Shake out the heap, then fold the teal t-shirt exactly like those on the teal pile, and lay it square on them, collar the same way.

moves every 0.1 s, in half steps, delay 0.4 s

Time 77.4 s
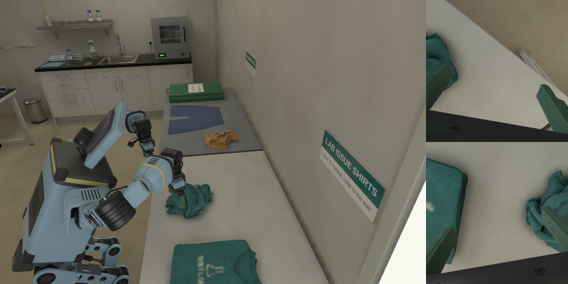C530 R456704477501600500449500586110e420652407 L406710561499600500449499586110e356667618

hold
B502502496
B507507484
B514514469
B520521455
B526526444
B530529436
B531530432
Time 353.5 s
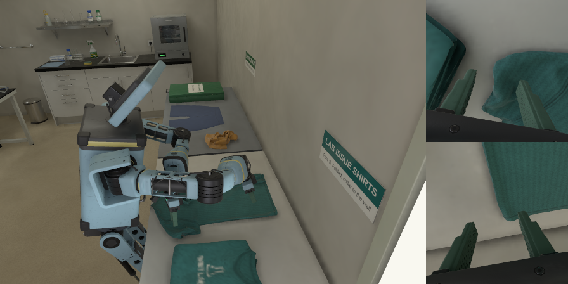C530 R545728501533594503492500600054e494653434 L448741476502596471467528590053e453680569

R556552513502500480500e499534539 L504526494
R552554515502498480500e496542541 L502528495
R549558514502500480500e494548542 L504530498
R545554514504500479500e490548543 L504528498
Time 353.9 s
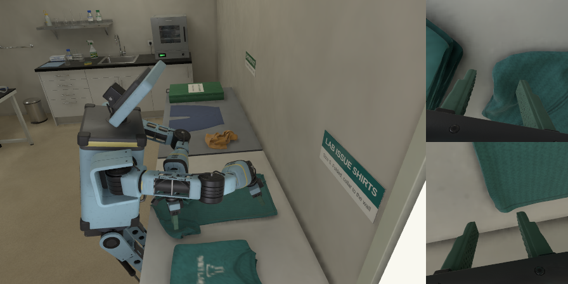C530 R557737503544590504492500600051e494660440 L449745475502596471470529591050e452681568

R533558510502500484500e487548540 L501532497
R525550507501500491500 L502532495
R512546503500500496500 L500534496
R507530501 L500528496
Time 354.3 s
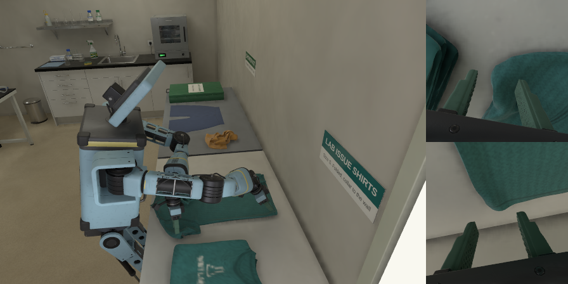C530 R568749506557582504492500600051e494668450 L450751474502596471471529591050e451684566

R503516501 L501516497
hold
L500502500
hold
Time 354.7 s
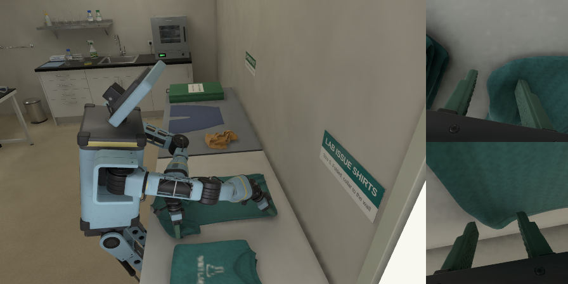C530 R573760507561579505492500600051e491678458 L450759473502596471471529592050e449688565

R500500500500500500489 L500502500500500500490
L501504502
R501500502500500500481 L499504503498500501484
R502500504 L500504504
R501502506500500500490 L500504504500500500490
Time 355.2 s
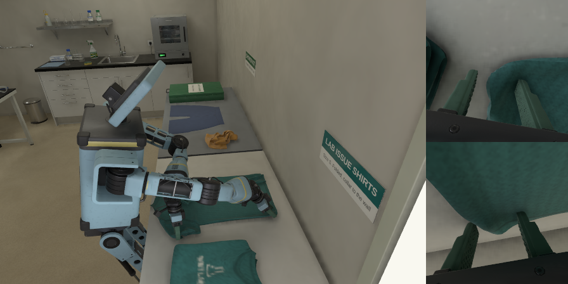C530 R573761507562579505492500600051e490680460 L450759473503596471472528592050e449688564

R498502505 L500504504
R498500505500500500490 L500504504500500500490
R500500504 L500506504
R500502504500500500495 L500504504500500500495
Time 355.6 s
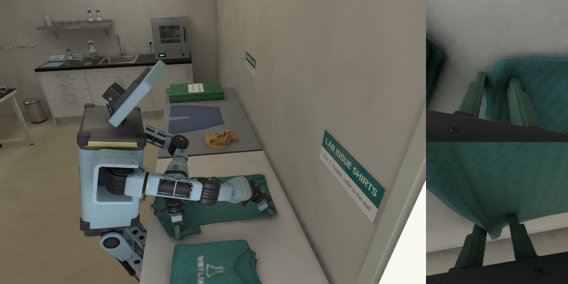C530 R573761508562579505492500600023e490680460 L450760474502596471472529591023e449689565

R500502504500500500495 L500506504500500500495
L500506504
R501502502
R501502502
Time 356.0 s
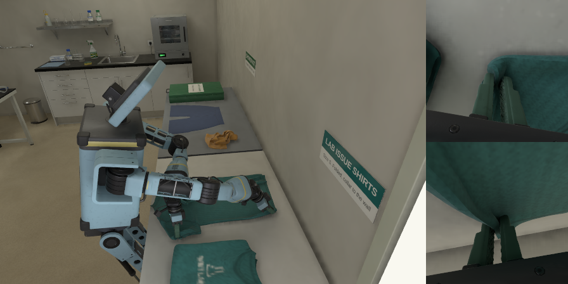C530 R573761509562579505492500600005e490680461 L450761474502596471472529592005e449689566

R501502502501500502490 L502506504501500502490
hold
hold
R500496500 L501492506502500499500
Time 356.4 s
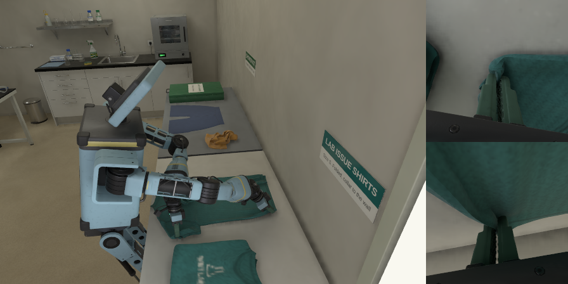C530 R573761509562578505492500600005e490680462 L450761475503595470472529591004e449689566

R501488502 L499476509
R502480504 L499458513499502498500
R500476504501498497500 L499444518497504499500
R499476507 L499442522497506499500
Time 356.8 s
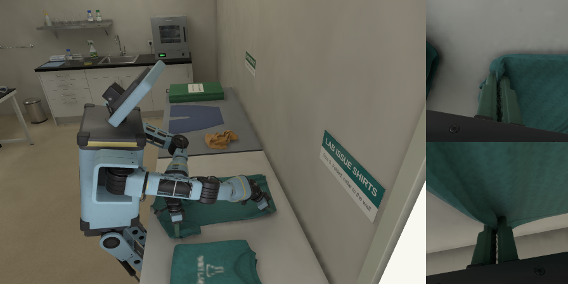C530 R573761510561579505492500600004e489680462 L450761475502595470472529591004e448689567

R499478509502500499500 L498444525497506497500
R498478512504500498500 L497446529495504498500
R499480513504498498500 L497448534493504499500
R500482515e503486503 L497454538493506499500
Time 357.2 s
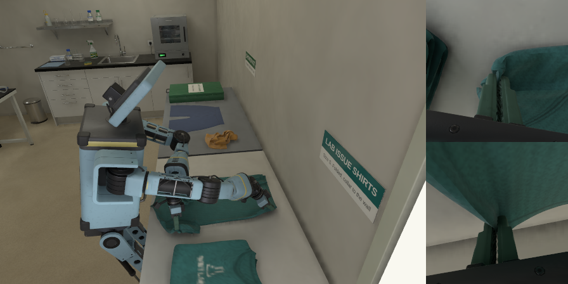C530 R573757510562578506491499600004e491678460 L449751479503595470474530592004e451685571

R499486518504498498500e502486506 L496458543493506499500
R497488519 L496464547493506499500
R497490519504500498500 L496466552492504497500
R498492520 L495472554492504497500
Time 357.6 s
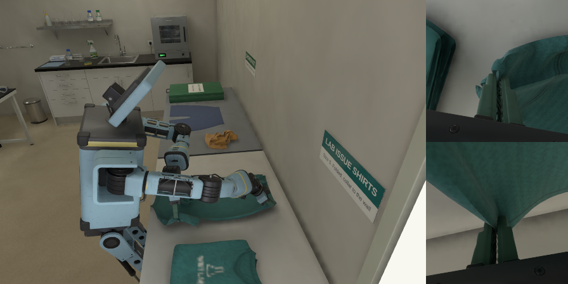C530 R573752513563578508490497600004e492675458 L449739486503594465478535591004e452678580

R498494520502498499500 L495478554492506497500
R498494520502498499500 L496482556492506497500
R498496520504498500500 L495484559493504499500
R498498520 L495490559495504498500e464484569
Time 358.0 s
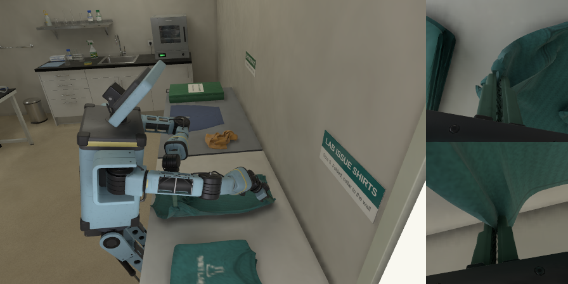C530 R572750517563577511490495599004e492673460 L448731497504591460482540590004e450674594

R499500518504500498500 L495498559492506497500e459488567
R497502519 L495508559492506497500
R497506519504498498500 L495516559492506497500
R501502517504498498500 L496520556494504496500
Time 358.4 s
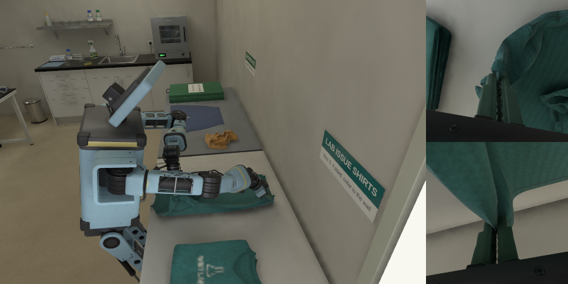C530 R572748522563576513489493599004e491673462 L447727509504589454486546588004e444671610

R498508516504498500500 L497526554494504496500
R498510516 L496532552492502497500
R500510515504498498500 L497536549491500499500
R498512516 L497542545491500499500
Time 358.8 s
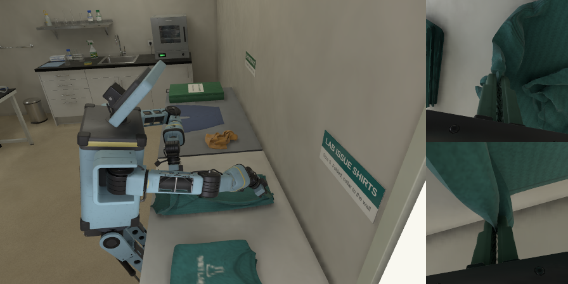C530 R571749526564575515488490599004e491674465 L446729522504586449491551585004e434670625

R499514513504500498500 L497548538493500499500
R498516512504500500500 L497546529e473508514
R499514507503498501500 L499540524
R501512506 L501532517
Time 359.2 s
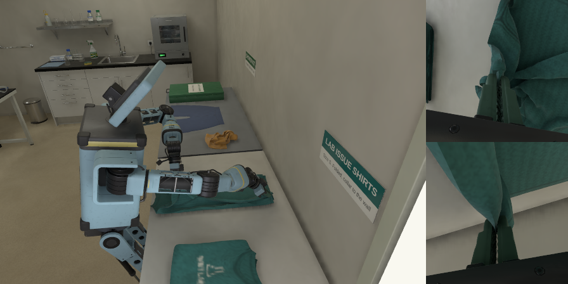C530 R571751529564575518487488598004e490677468 L445736533505582444493557582004e421672635

R500512504 L498526512
R499506503502500499500 L499514507
hold
hold
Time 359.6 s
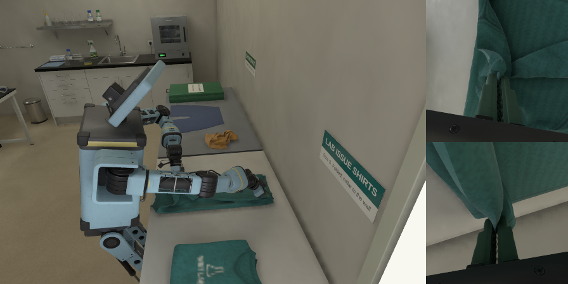C530 R571754531564574520486486598004e488679471 L444746540505581442493559581004e414675639

hold
hold
R501510506 L499512509
R499518509 L499524518
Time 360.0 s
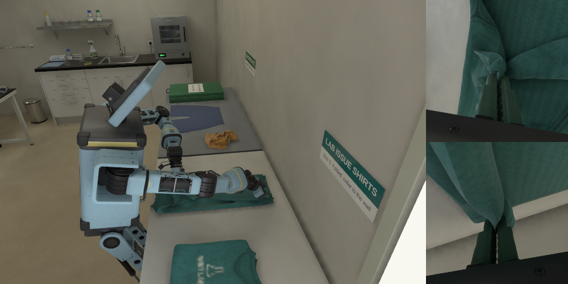C530 R571755532564574521486485598004e487680472 L444748541505581442493559581004e413676639

R499514507 L498518516
R501502502500500500500
hold
hold
R501500502500500500510 L500500500498500501510
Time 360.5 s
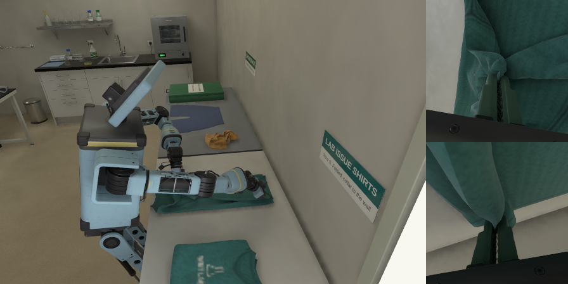C530 R571757533564574521486485598004e486682474 L444751543505581442493559581004e412677640

R501500502500500500506 L500500500498500501507
R500500500500500500512 L500500500500500500508
hold
hold
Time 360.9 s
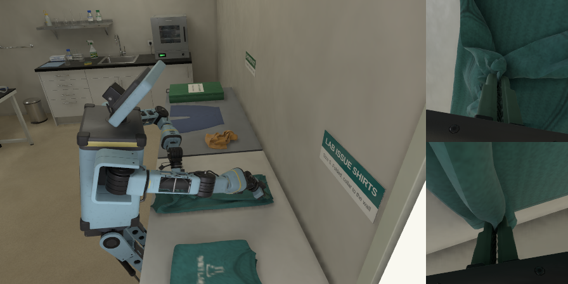C530 R571758533564574520486485598004e485683475 L444752544505581442493559581004e411677640

hold
hold
hold
hold
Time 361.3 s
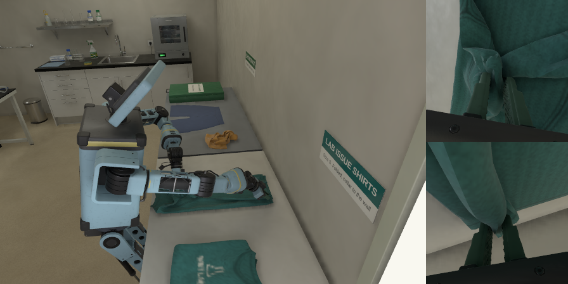C530 R571758533564574520486485598014e485683475 L444752544505581441493559580020e411677640

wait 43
R500500500500500500511 L500500500500500500510
hold
hold
hold
hold
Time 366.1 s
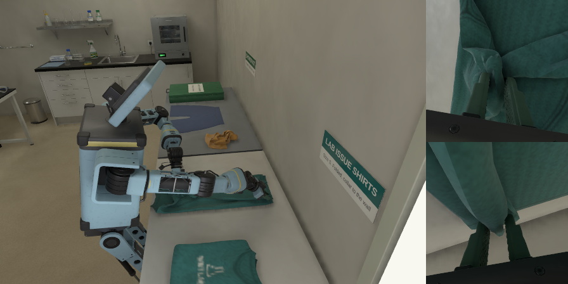C530 R571758533564574520486485598021e485683475 L444752544505581441493559580020e411677640

hold
hold
hold
hold
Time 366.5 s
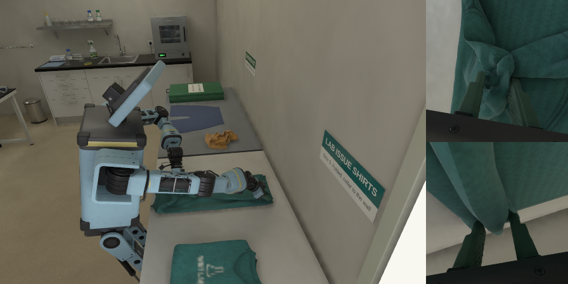C530 R571758533564574520486485598032e485683475 L444752544505581441493559580030e411677640

hold
R496480500499500503505 L498482512502500499504
R490456498499500503514 L499464522504502500511
R482430493498500505500e533440449 L498452527507502501500
R469420487496500510504e532430447 L496452526508500503500
R457416486492502517500e525428452 L500460520508500503500
R443422483486502523504 L501472513510500504505
R433430481484502529500 L502482510511502506500
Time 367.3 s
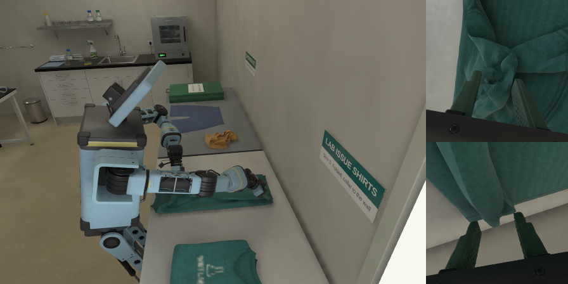C530 R570753533563575520486485598046e488679471 L444748546505582443494558581041e409673642

R429430480484502529504 L503482507511502506500
R423436478483502531500 L505486507512502508500
R422436479485502532504e503450486 L505486507512502508505
R422436479489502531500e501452482 L506482508511502506500
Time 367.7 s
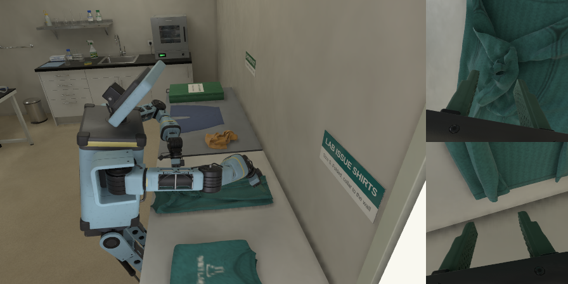C530 R560735531554583515488490599054e494664461 L444739551503586448492552585046e408667644

R420434480491500530506e500458478 L504480509512500503503
R420434480494500531500e499464477 L504478509512500503500
R420436480497500529505e498468475 L505478511510502504500
R420438480497500528500 L505476511510502502500
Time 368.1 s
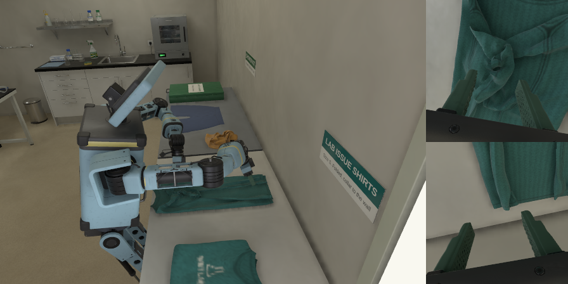C530 R544720527535594505491498600062e495653456 L444736552497590456491543590051e413663643

R420440480496500526505 L503476512512500502505
R425446482498502525500 L503480512510500502500
R434454482498502520500 L505482511507502501500
R449464487498500516500 L504484509507500501500
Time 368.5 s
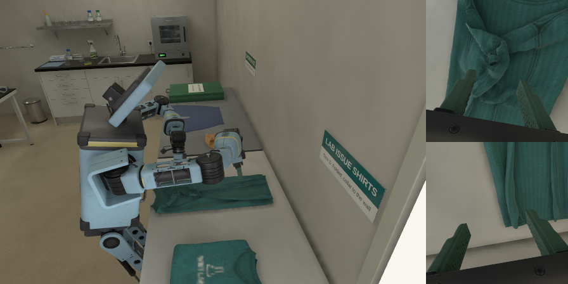C530 R527705522514599502491500600073e495644450 L446731555494593464491535593054e416659641

R464474491499500513500 L502488506
R481488495 L503494501
R493496499499500503503
L500500500
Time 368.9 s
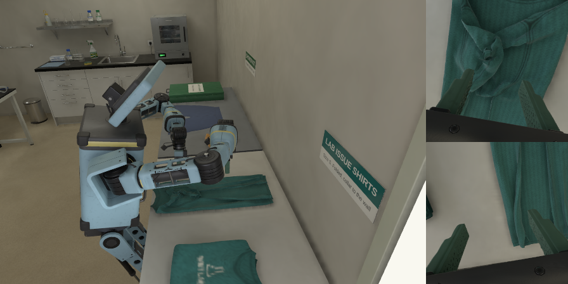C530 R510693518498600500491500600078e494640445 L446726557493595471491528595059e417655641

R501500502
hold
hold
L492506486503498501500e519494488
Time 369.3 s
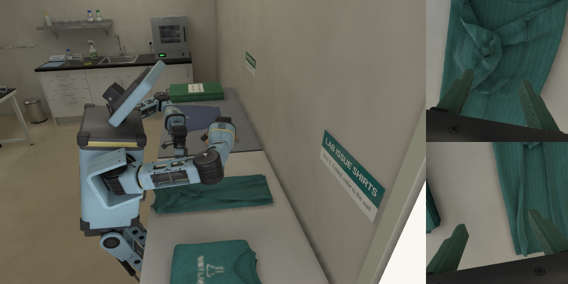C530 R505690517492600499491500600081e494639443 L447724558493596473490526596059e418653640

Re498494501 L485514469508496503497
L478520453510494504500
L472524440512490503497
L468528435513488505500
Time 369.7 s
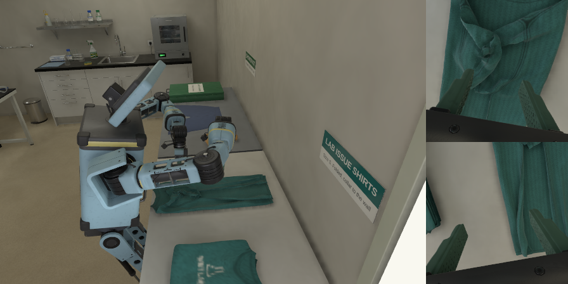C530 R505690517492600499491500600081e494639443 L447725558493596473490526596059e418653640

L468526435513490505500
L467526433513490505500
L469526437512490503497
L475520452510492502500
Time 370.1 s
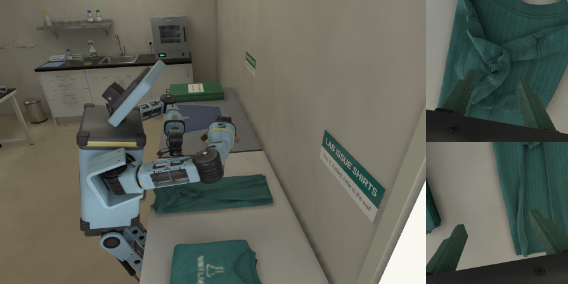C530 R505690517492600499491500600081e493638444 L441729547491598481484517597053e429654632

L482512468505494502500
L492506486
L498502496
hold
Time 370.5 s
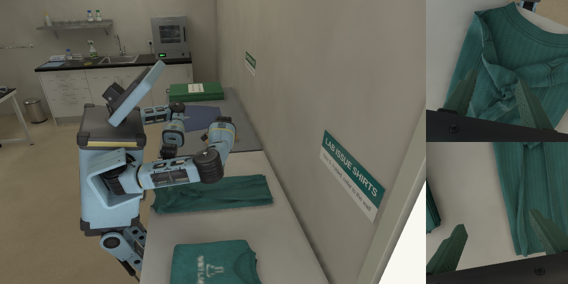C530 R506690517492600499491500600081e493638444 L434735533489599490476507597050e443659615

hold
L502500499500508500500
L501502497501516497500
L501502497500524496500
L501504497500532496500
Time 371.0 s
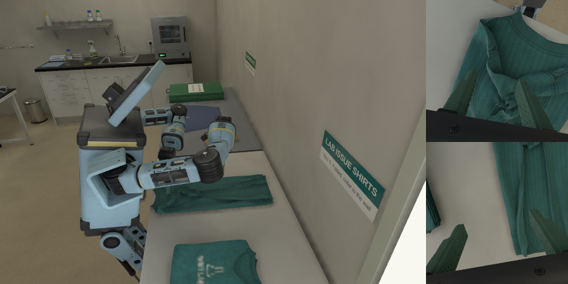C530 R505690517492600499491500600081e493638444 L433736530489599492474505596050e446662609

L502508495499534494500
L504512494499534494500
L504516494499536494500
L502522495500534496500
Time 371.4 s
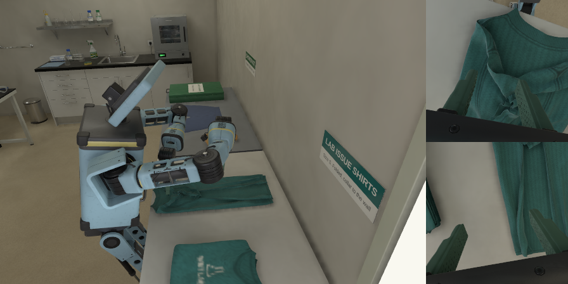C530 R506690517492600499491500600081e493638444 L433736530490599493485505599050e447661608

L505538496500528496500
L507550495498522496500
L505552496499514498500
L504550498e502526488
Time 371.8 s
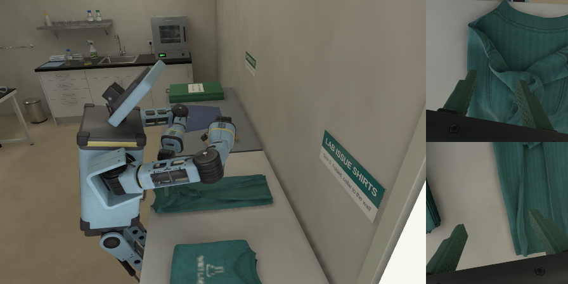C530 R506690517492600499491500600081e493638444 L434739528492600495512506599050e449661604

L502540499e501520491
L500528500e500516496
L503514501
hold
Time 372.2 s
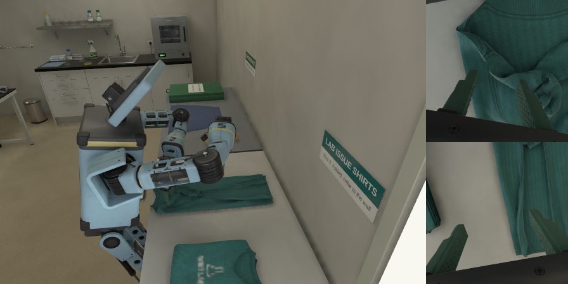C530 R506690517492600499491500600081e493638444 L435749527494600496529506595050e449666601

L500500500
hold
L500500500500500500487
L500500500
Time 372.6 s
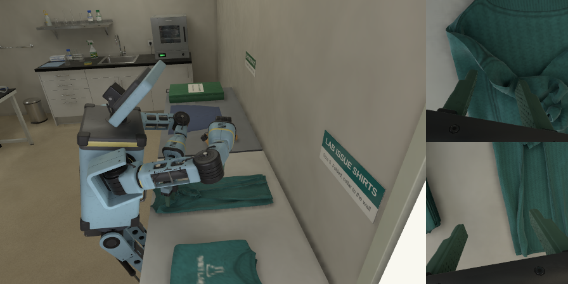C530 R505690517492600499491500600081e494638443 L435756527494600496530505595050e450669600

hold
hold
L500500500500500500490
L500500500500500500490
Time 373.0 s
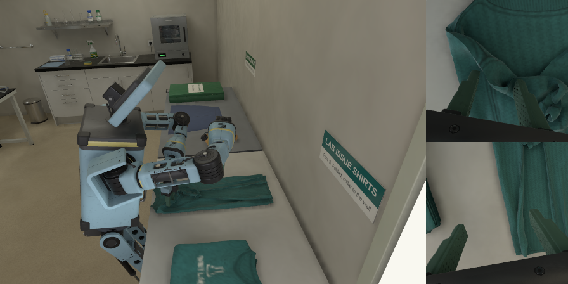C530 R506690517492600499491500600081e493638443 L435756527494600496530505595038e450669600

L500500500500500500497
hold
hold
hold
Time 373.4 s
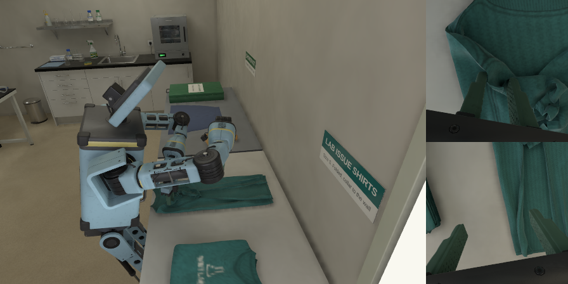C530 R506690517492600499491500600081e493638443 L435756527494600496530505595027e450669600

L500500500500500500490
L500500500500500500490
L500500500500500500497
hold
L500500500500500500494
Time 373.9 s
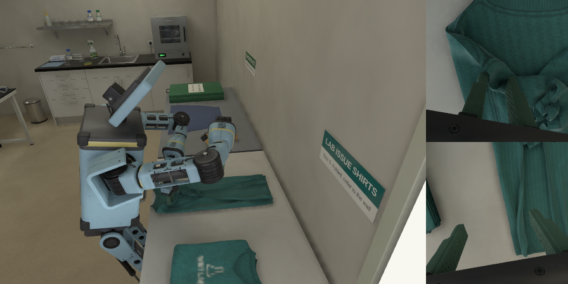C530 R505690517492600499491500600081e493638443 L435756527494600496530505595018e450669600

L500500500500500500494
hold
hold
hold
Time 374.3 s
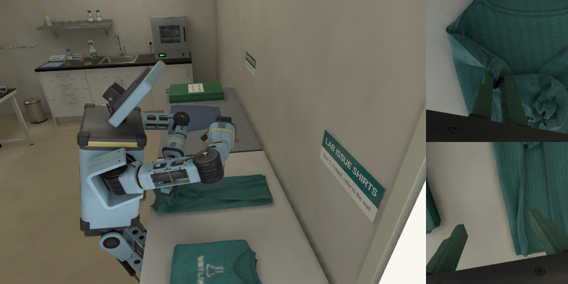C530 R505690517492600499491500600081e493638443 L435756527494600496530505595005e450669600

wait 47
L502480506496500502500
L504460514492500501500
L505454517490500502500
L504458516491500504500
L504474509494500502500
hold
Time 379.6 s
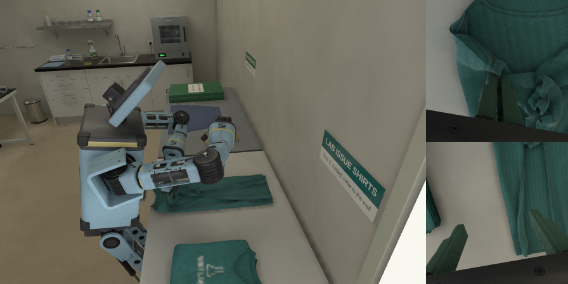C530 R506690517492600499491500600081e493638443 L435753528493600494529507595004e449668601

hold
L500500500
hold
L499506498
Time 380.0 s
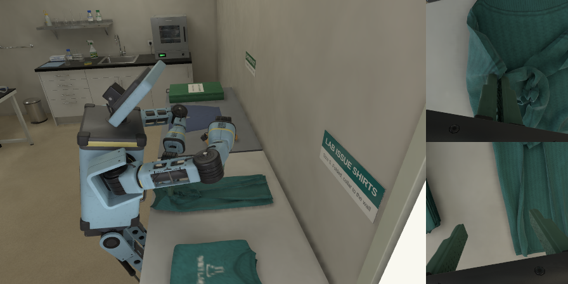C530 R505690517492600499491500600081e493638443 L436745531492599489529513595004e446662609

L497522493504500498500
L494538485507500497500
L494542481510500498500
L494536485510500498500
L497520493
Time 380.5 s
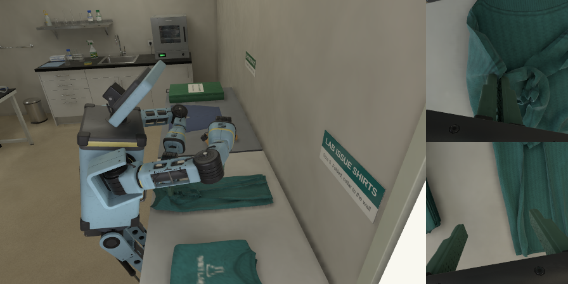C530 R505690517492600499491500600081e493638443 L436746531492599489529513595004e446663609

hold
hold
hold
L500500500500500500510
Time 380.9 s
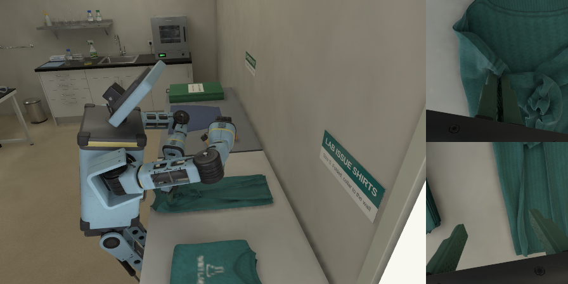C530 R506690517492600499491500600081e493638443 L435754528494600496530506595004e449669600

hold
hold
hold
hold
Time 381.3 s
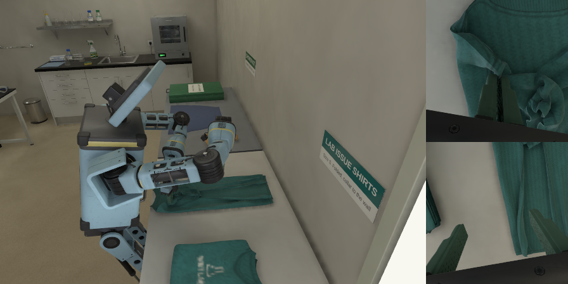C530 R505690517492600499491500600081e493638443 L435755527494600496529506595004e449669600

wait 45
L500500500500500500513
hold
hold
hold
L500500500500500500513
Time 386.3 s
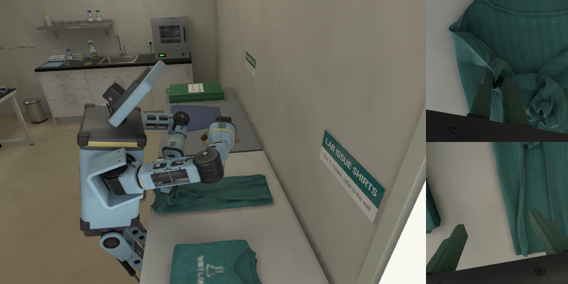C530 R505690517492600499491500600081e493638443 L435755527494600496529506595014e449669600

hold
hold
hold
hold
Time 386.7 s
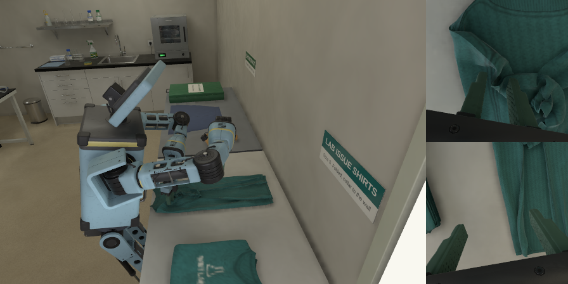C530 R505690517492600499491500600081e493638443 L435755527494600496529506595027e449669600

hold
L501474502
L502448504
L504438505
L502442504
L502464504
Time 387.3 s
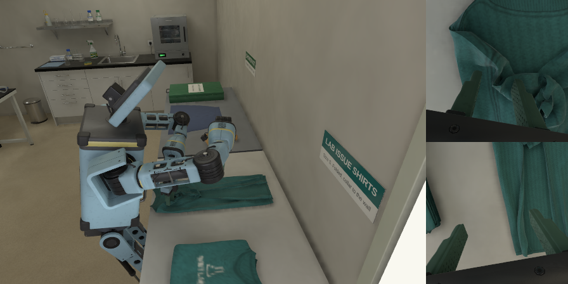C530 R505690517492600499491500600081e493638443 L435755527494600496529506595040e449669600

hold
hold
hold
L503500501500492500500
